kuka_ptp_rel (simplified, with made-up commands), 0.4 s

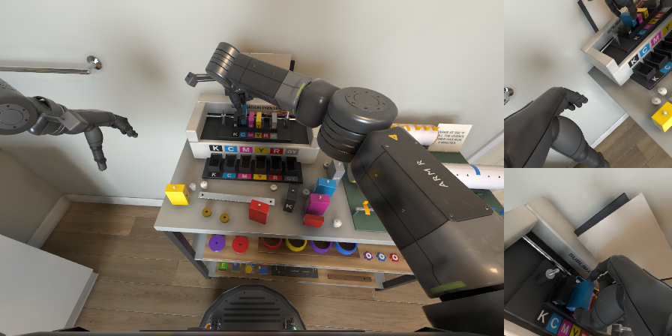R joints 90 -7 -87 45 50 -79 55, 648 31 157, -1 -20 -98, 100 -7 0, 29, tips 15 16 124, 16 76 125, 6 45 63, -10 43 56, -22 42 51. L joints 42 74 -27 118 72 -74 22, 438 342 192, 0 0 -100, -97 25 0, 96, tips 15 12 123, 21 -106 124, 4 -106 125, -13 -107 122, -28 -104 102. Torso joints 318. Base. Head 0 50. Camera 81 3 563, 62 0 -78, 0 -100 0

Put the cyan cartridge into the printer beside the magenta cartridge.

R: PTP_REL {A1 -0.41, A2 -0.59, A3 0.25, A4 -1.33, A5 0.20, A6 0.25, A7 -0.10}
R: GRIP(13.5)
